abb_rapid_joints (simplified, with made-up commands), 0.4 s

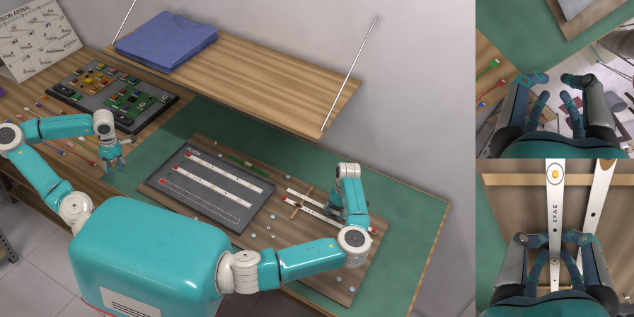R joints 72 78 -62 80 -86 91 76, 518 -471 845, 0 0 -100, -55 84 0, 28, tips 0 -20 123, 21 0 123, 0 21 123, -21 0 123. L joints 113 97 -90 131 -65 88 -35, 335 334 945, -1 0 -100, 0 -100 0, 29, tips 0 21 123, 21 0 123, 0 -21 123, -21 0 123. Torso joints 305. Base. Camera -541 -446 2116, 66 23 -71, 35 -94 3
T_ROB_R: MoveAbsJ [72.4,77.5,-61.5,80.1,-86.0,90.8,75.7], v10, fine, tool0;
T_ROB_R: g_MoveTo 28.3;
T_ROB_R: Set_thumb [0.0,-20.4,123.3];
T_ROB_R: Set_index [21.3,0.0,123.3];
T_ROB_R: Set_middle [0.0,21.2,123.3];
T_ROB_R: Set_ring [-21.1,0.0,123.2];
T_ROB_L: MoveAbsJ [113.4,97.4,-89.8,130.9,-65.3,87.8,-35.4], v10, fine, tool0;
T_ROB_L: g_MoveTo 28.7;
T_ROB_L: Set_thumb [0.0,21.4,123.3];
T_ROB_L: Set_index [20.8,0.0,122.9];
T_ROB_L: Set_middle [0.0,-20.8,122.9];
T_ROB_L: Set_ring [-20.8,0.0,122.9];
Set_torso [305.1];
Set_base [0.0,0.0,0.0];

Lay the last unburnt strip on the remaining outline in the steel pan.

T_ROB_R: MoveAbsJ [72.7,77.5,-61.4,79.9,-85.9,91.2,75.6], v10, fine, tool0;
T_ROB_R: g_MoveTo 24.5;
T_ROB_R: Set_thumb [0.0,-20.1,122.6];
T_ROB_R: Set_index [18.3,0.0,122.3];
T_ROB_R: Set_middle [0.0,18.2,122.3];
T_ROB_R: Set_ring [-18.1,0.0,122.2];
T_ROB_L: g_MoveTo 28.5;
T_ROB_L: Set_thumb [0.0,20.7,123.2];
T_ROB_L: Set_index [20.8,0.0,123.4];
T_ROB_L: Set_middle [0.0,-20.8,123.4];
T_ROB_L: Set_ring [-20.8,0.0,123.4];
Set_base [-0.2,0.0,0.0];
